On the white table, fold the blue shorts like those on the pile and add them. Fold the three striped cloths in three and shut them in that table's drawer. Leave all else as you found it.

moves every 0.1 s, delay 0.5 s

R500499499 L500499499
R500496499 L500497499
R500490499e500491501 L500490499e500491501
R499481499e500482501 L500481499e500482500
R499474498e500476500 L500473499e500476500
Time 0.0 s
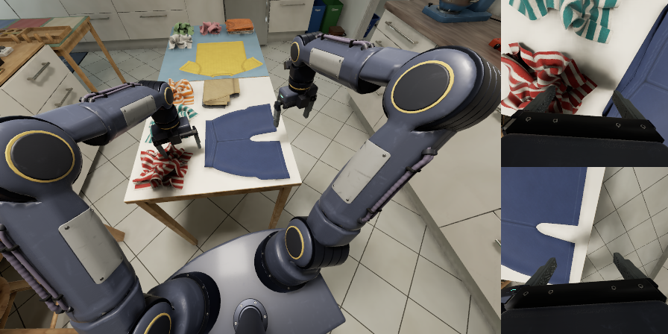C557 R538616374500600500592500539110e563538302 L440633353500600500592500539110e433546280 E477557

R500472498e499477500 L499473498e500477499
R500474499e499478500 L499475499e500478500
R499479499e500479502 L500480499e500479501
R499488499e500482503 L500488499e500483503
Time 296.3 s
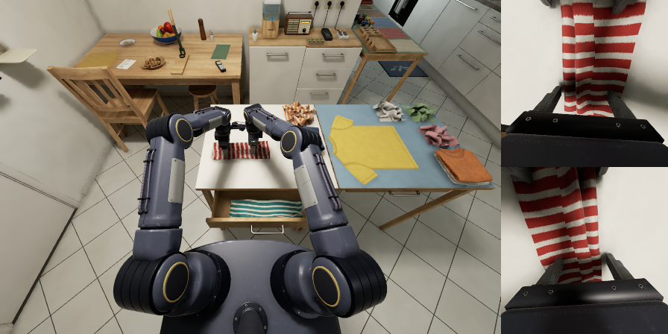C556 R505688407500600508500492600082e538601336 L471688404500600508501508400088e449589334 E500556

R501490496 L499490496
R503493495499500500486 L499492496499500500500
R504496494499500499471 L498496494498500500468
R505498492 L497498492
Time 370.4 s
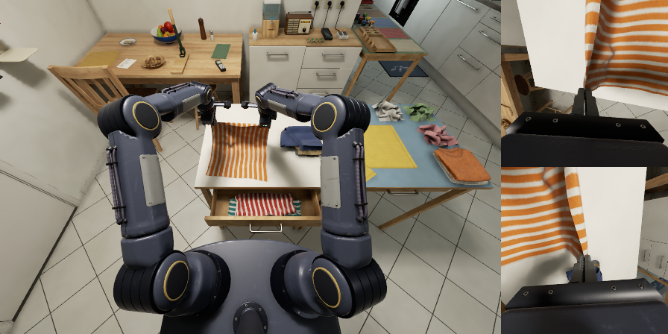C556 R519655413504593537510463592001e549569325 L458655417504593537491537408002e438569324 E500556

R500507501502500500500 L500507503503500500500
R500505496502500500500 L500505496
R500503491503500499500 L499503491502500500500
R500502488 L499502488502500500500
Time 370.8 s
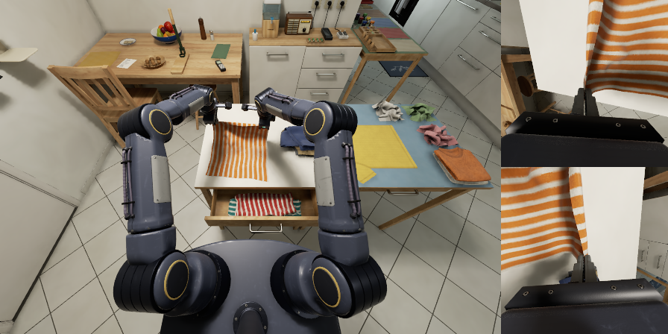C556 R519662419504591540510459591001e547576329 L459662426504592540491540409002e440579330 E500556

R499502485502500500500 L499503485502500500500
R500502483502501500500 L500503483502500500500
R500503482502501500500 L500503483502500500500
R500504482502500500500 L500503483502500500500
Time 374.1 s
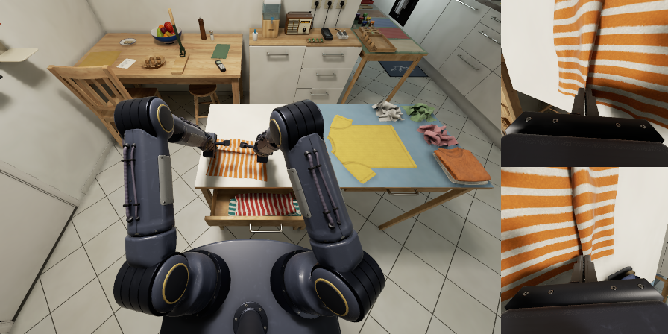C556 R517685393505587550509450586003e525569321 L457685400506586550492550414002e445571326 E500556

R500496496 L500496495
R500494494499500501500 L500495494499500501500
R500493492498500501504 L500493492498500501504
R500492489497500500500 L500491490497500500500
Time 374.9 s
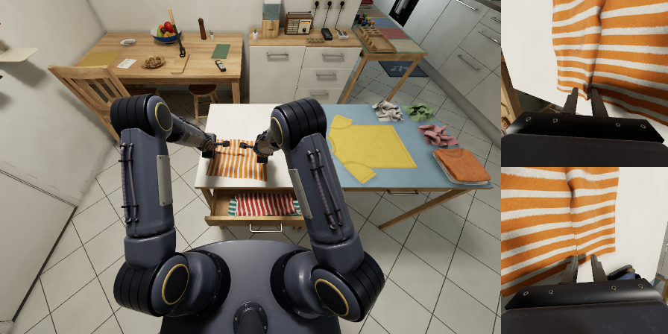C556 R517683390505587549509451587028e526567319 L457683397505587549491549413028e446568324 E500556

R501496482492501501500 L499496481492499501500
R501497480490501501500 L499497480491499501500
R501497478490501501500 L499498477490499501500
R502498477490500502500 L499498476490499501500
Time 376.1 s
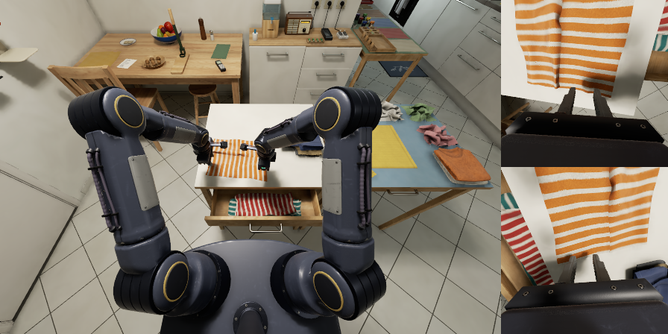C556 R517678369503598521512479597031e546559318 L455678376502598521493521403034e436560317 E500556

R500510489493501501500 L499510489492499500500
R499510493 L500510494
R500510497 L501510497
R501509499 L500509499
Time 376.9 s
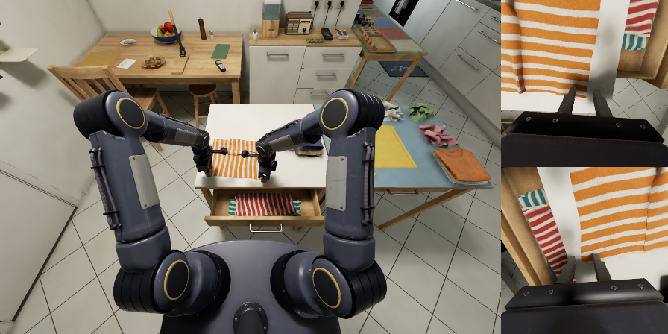C556 R517684357500600502514498599034e552564322 L454684364501600501495501400034e434563319 E500556

hold
hold
hold
hold
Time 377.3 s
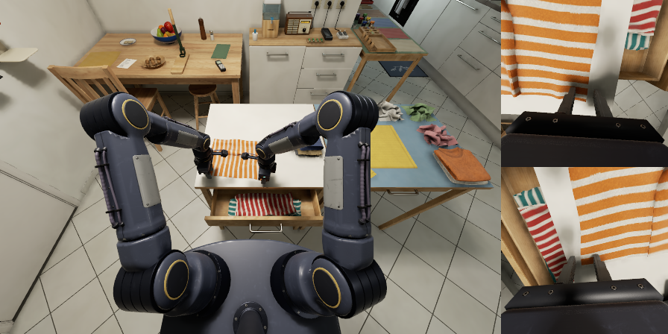C556 R517687357500600502514498599034e551566323 L454687364501600501495501400034e435566321 E500556

L501499500
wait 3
R501500499 L500500499
R501501499 L500501499
R500502499 L500502499
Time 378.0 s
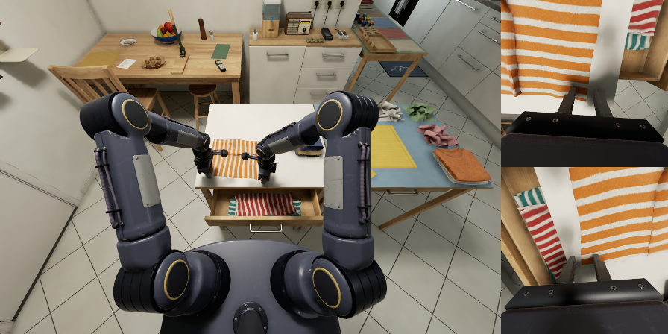C556 R517687357500600502514498599034e551566323 L454687365501600501495501400034e435565321 E500556

R500503499 L500503499
R500503499 L500503499
R500502499 L501502499
R500502499 L501502499
R500502499 L500502499
R500503499500500500494 L500502499500500501494
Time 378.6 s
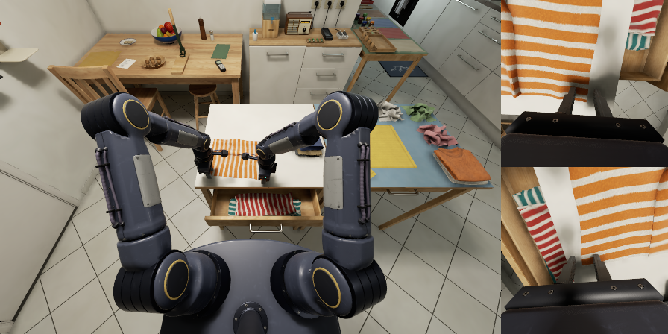C556 R517688357500600502514498599034e551566324 L454688365501600501495501400034e435566321 E500556

R500503499 L500502499
hold
hold
R500502499
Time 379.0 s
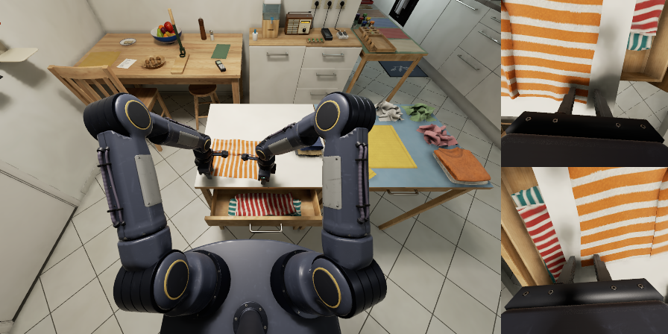C556 R517689357500600502514498599034e550567324 L454689365501600501495501400034e435567322 E500556

hold
R501502499499500500496 L500502499499500500496
R501502500 L500502500
R501502500500500500495 L500502501500500500495
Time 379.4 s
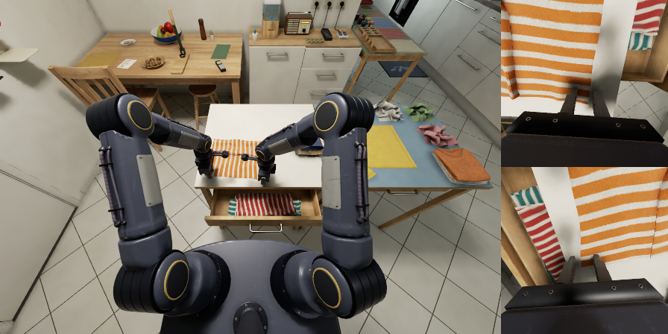C556 R517689358501600503514497599034e550567325 L454689365500600501495501400028e436567322 E500556

R501502501 L500502502
R501502502501500500495 L500502502500501500495
R501502502 L500501502
R501502502500500500492 L500501502500500500493
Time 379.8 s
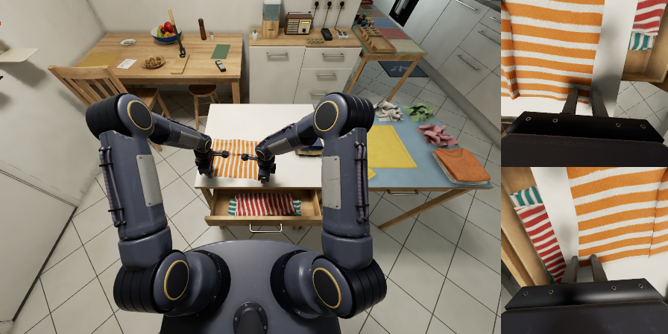C556 R517689358501600503514497599024e550567324 L454689365500600501495501400024e436567322 E500556

R501502502500500500492 L501502502500500500493
R502502503 L501502502500500500495
R502502503 L501502504
R501502503 L500501503
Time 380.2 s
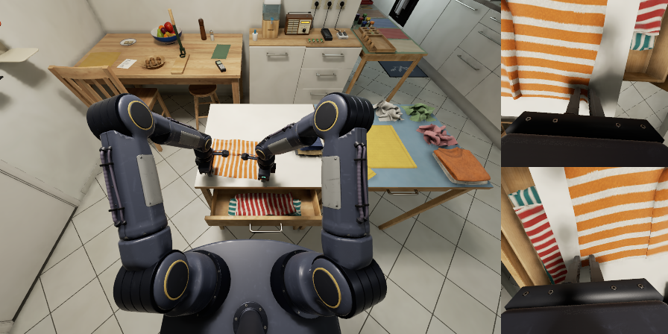C556 R517689359501600503514497599016e550567325 L454689366500600501495501400015e436567323 E500556

hold
R501502500 L500502500
hold
R501501499
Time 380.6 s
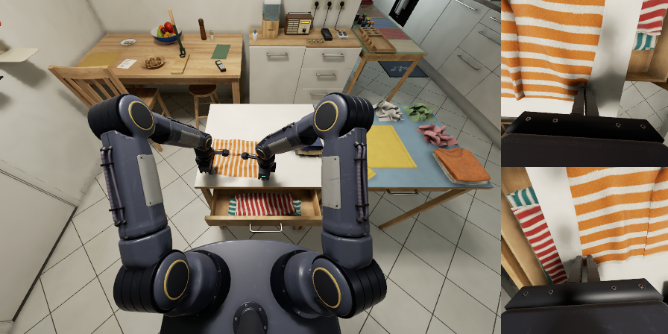C556 R517689360501600504514496599008e550567325 L455689367500600502495502400002e436568323 E500556

R501502499
hold
R501502499500500500495
hold
hold
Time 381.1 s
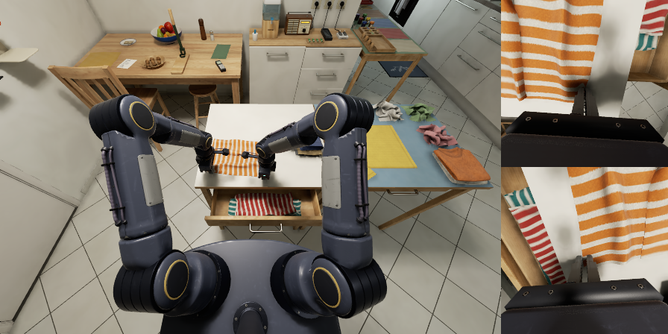C556 R518689361500600504514496599007e550568325 L455689368500600501495501400002e436568323 E500556

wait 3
R501499500500499500500 L499499500
R501496500500498500500 L499496500500501500500
R501492500499498500500 L499493501501502500500
R501489500499498499500 L499490501
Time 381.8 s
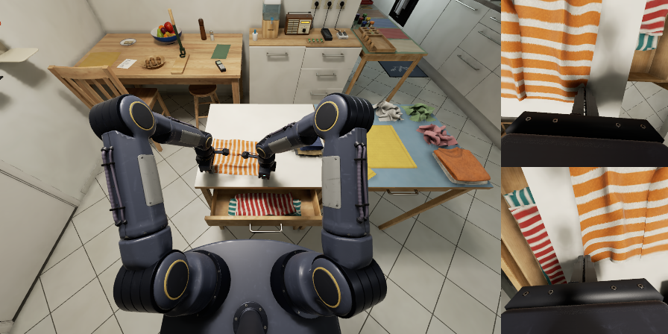C556 R518689361500600504514496599001e550568325 L455689368500600501495501400002e436568323 E500556

R501488501499498500500 L499488502500502500500
R501488502499497500500 L499488502
R501487504498498500500 L500487504498501500500
R501486506497499500500 L500486505497500500500
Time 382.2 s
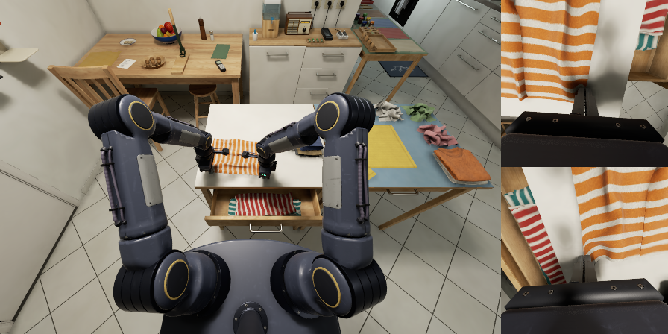C556 R518689361500600504513496599001e551567325 L454688368500600501494501400002e435568323 E500556

R501486509496500500500 L501485509497500500500
R501485512496501500500 L501485511496500500500
R502487513496501500500 L501486513496500501500
R502488514495500501500 L501488514496500501500
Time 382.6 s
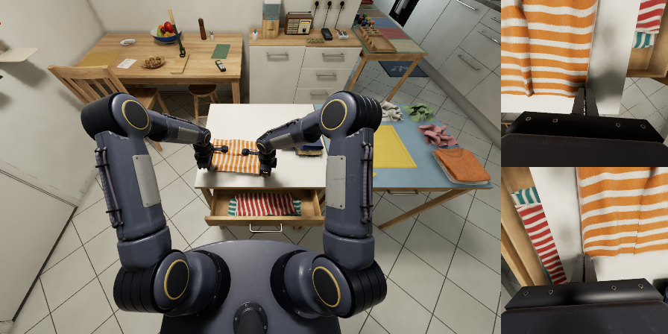C556 R518684362500600502509498600001e553566323 L454684369500600502492502400002e434566321 E500556

R502491516494500501500 L501491515494500501500
R502493518493500501500 L501494517493500501500
R501495520492500500500 L501495519492500501500
R501496521492500500500 L501495520492500501500
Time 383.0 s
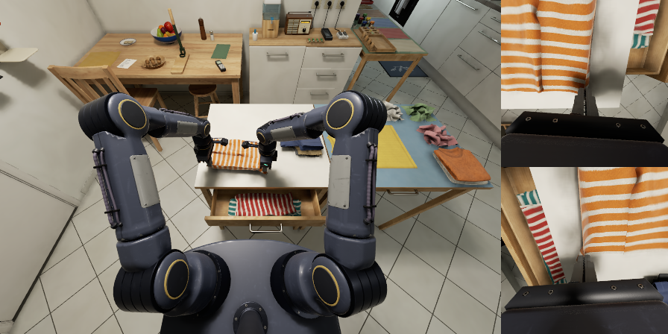C556 R518678366500600497509503600001e556566324 L454678373500600497491497400002e434566321 E500556

R501497519492500501500 L501496517492500501500
R501497515493500501500 L502497514493500501500
R501497508 L501498508
R500499502499500500500 L500499502498500500500
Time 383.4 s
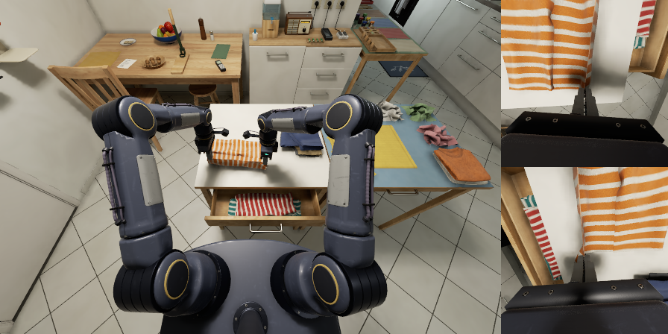C556 R518675373499599489509511599001e557571327 L455675379499599489492489401002e435571325 E500556

hold
hold
hold
R501499499
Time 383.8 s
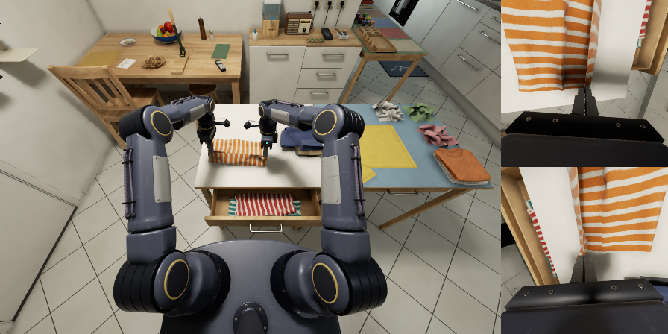C556 R519673381498597477509523597001e554581332 L455673387498597478492478403002e440582331 E500556

L500500498
R502499499
hold
hold
hold
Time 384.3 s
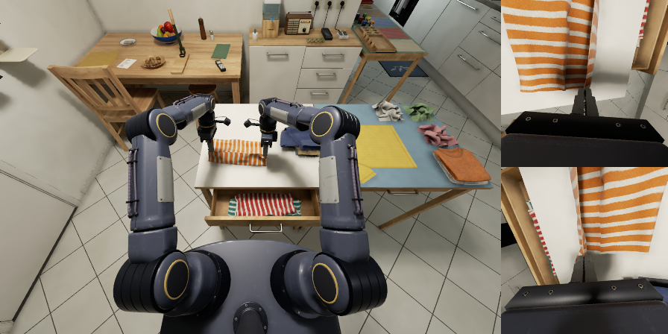C556 R519673381498597476509524597001e553582332 L455673388498597476492476403002e441584332 E500556

R500501505499500500500 L500500504
R500502511 L501502510
R500505515 L502505515499501501500
R501505517499500500500 L502505517
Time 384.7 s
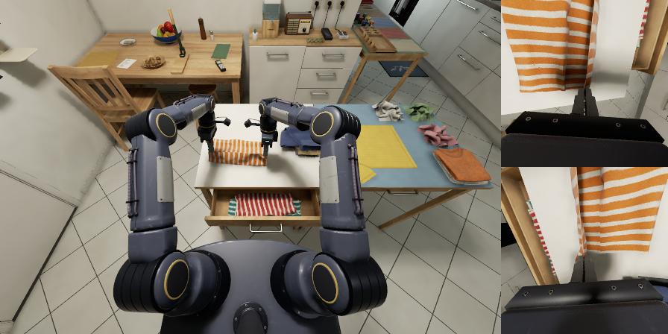C556 R519673382498597476509524597001e554582332 L455673388498597476492476403002e441584332 E500556

R501505516 L502505516
R501506516499500500500 L501505514
R500507513501500500500 L501506511501500500500
R501509511503500499500 L501508510502500500500
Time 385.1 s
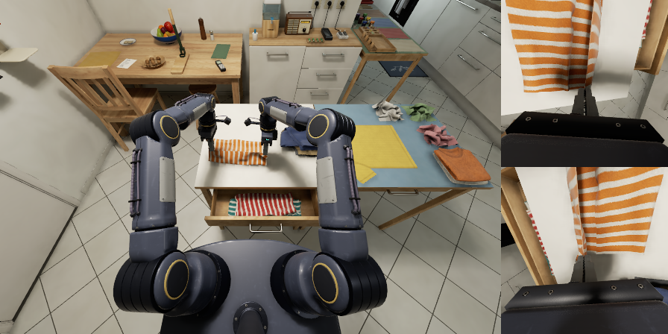C556 R519674385498597476509524597001e552585333 L455674391498597476492476403002e442586333 E500556

R501509510504500499500 L501509509503500500500
R501510510504500500500 L501510508504500500500
R501511509504500500500 L501511507504500500500
R502509508504500500500 L500510506504500500500
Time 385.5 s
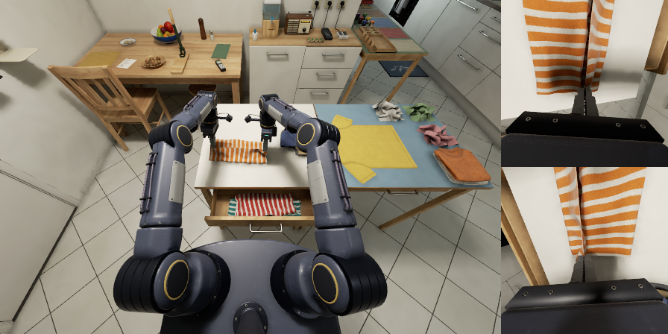C556 R519676392498597474509526596001e548595336 L456676398498597475491475404002e447598336 E500556

R501508506504500499500 L500509505504500500500
R501507505504500499500 L500506505504500499500
R500504502 L501503502
L500501499501500500500
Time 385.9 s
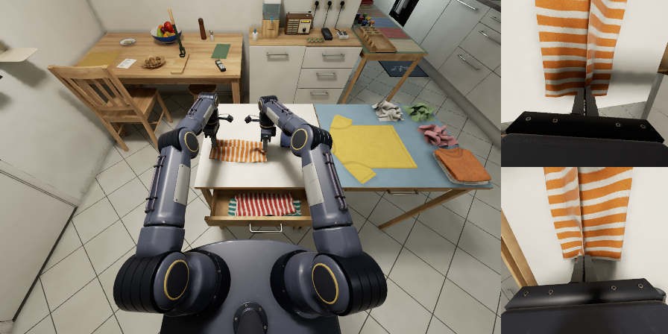C556 R519681397498598479509521597001e545601337 L456681402498598479491479403002e449605337 E500556

hold
hold
hold
hold
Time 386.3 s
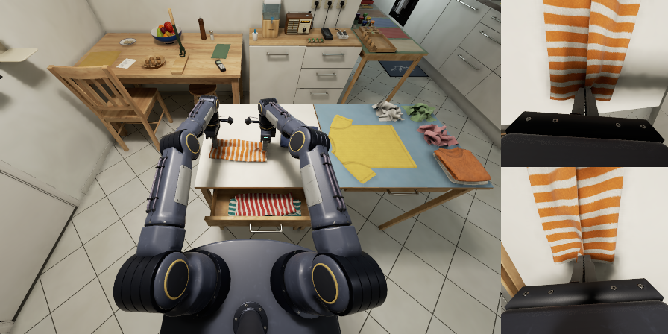C556 R520684400499599484509516598001e544604337 L456684405499599484491484402002e449607338 E500556

L500498497
R500499498
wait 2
R500498500501500500500 L501498500502500500500
R501497502502500501500 L501497503504500499500
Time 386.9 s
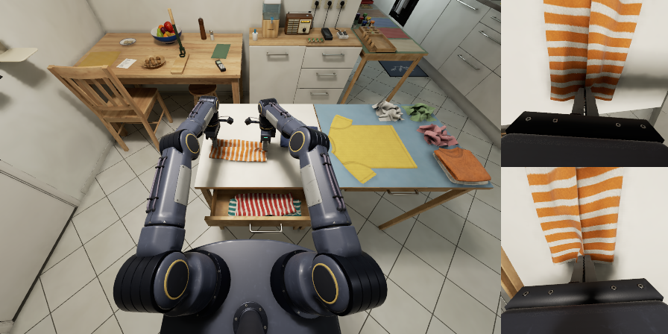C556 R520685400499599484509516598001e544604337 L456685405498599485491485402002e449607338 E500556

R501496504502500501500 L501496506505500499500
R501496505502500500500 L501497507505500499500
R500497506503500500500 L502497508505500500500
R501497505503500500500 L501497507505500500500
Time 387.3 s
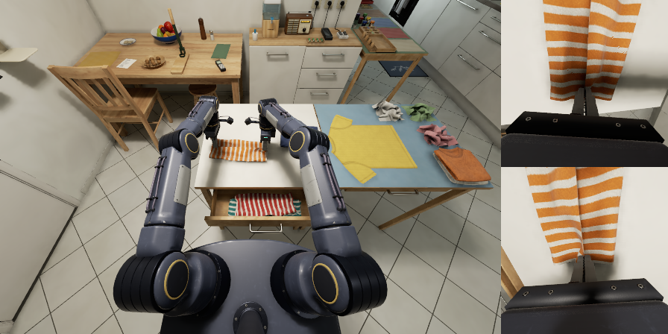C556 R520684400499599484509516598001e544604337 L456684405498599485491485402002e449607338 E500556

R502499505503500500500 L501498506505500500500
R501500505503500500500 L501500506505500499500
R501502505503500500500 L501502506504500499500
R501503504504500499500 L501503505504500500500
